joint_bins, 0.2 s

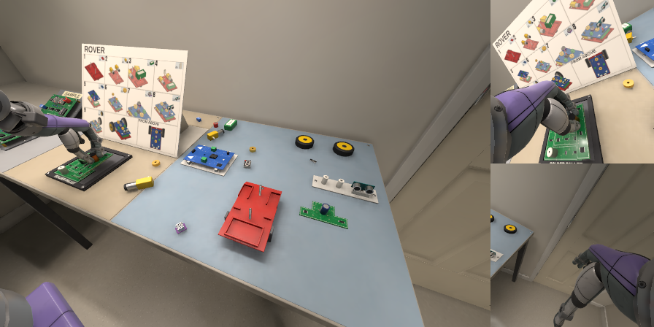R joints 149 67 -74 99 -94 95 -149, 518 -331 268, 0 0 -100, 100 0 0, 96, tips 15 -12 123, 21 106 124, 4 106 125, -13 107 122. L joints 130 126 -86 115 78 -63 21, 298 587 52, 1 1 -100, -86 -50 -1, 10, tips 16 -36 125, 24 -60 125, 7 -60 126, -10 -41 62. Torso joints 301. Head 31 40. Camera 191 44 342, 65 40 -64, 52 -85 0

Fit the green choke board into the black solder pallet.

128 128 128 128 128 128 128 255 128 128 128 128 128 128 128 128 128 128 128 128 126 126 124 126 129 131 120 0 128 128 128 128 128 128 128 128 128 128 128 128 128 128 128
